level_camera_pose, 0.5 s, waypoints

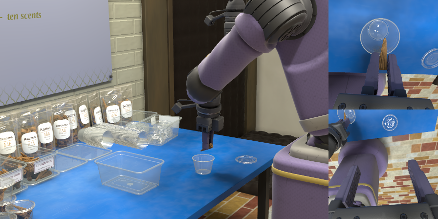R 207 157 1364, 0 100 0, 59 0 81, 68. L 115 403 1268, -2 99 15, 56 -12 82, 11. Camera 491, -1 23 97, 100 2 0
R552539591500600500559500581068 L529601567498599515556488582011

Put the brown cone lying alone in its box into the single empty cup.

L527612568498599515556488582009
